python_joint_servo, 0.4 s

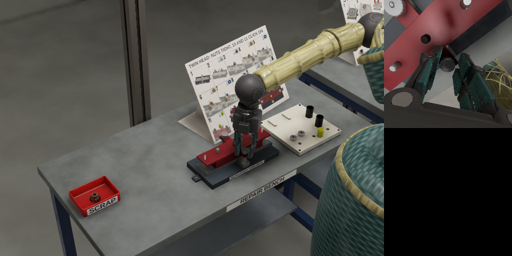R joints 108 43 76 126 -81 -81 -37, 571 -89 92, 0 -1 -100, -89 -46 0, 31. Torso joints 611. Base. Camera -318 967 1211, 59 -54 -60, -68 -73 0
arm.servo_j([1.882, 0.747, 1.320, 2.200, -1.413, -1.420, -0.641])
arm.gripper.move(0.031)
torso.move(0.611)
base.move(0.000, 0.000, 0.000)

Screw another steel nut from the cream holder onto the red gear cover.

arm.servo_j([1.848, 0.749, 1.357, 2.196, -1.420, -1.447, -1.457])
torso.move(0.612)
